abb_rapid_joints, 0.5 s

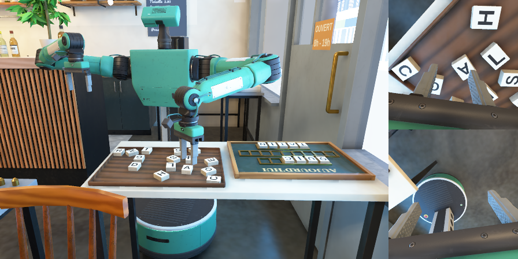R joints 109 70 -84 133 -69 102 -104, 387 -300 254, 0 0 -100, -18 -98 0, 110. L joints 97 48 -106 93 94 -78 5, 631 296 70, 0 0 -100, -63 -78 0, 51. Torso joints 565. Base. Camera 1423 530 429, -92 -25 -30, -26 97 -1
T_ROB_R: MoveAbsJ [109.0,70.1,-84.4,132.8,-69.1,102.3,-104.0], vmax, fine, tool0;
T_ROB_R: g_MoveTo 110.0;
T_ROB_L: MoveAbsJ [96.8,47.8,-106.4,92.8,93.8,-78.3,4.9], vmax, fine, tool0;
T_ROB_L: g_MoveTo 50.9;
Set_torso [564.8];
Set_base [0.0,0.0,0.0];

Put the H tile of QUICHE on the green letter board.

T_ROB_R: MoveAbsJ [109.1,70.1,-84.4,132.9,-69.0,102.3,-104.0], vmax, fine, tool0;
T_ROB_L: MoveAbsJ [93.7,35.3,-104.6,83.1,94.1,-77.8,16.9], vmax, fine, tool0;
Set_base [-0.1,0.0,0.0];
